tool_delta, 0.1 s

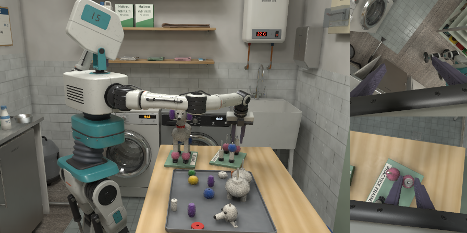R 325 526 1519, 2 94 34, 100 0 -7, 31. L -484 183 2041, 0 100 0, 68 0 -73, 128. Base. Camera 621, 0 25 97, 100 -1 0

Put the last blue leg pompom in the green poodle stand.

R501500496500500500505 B500500500
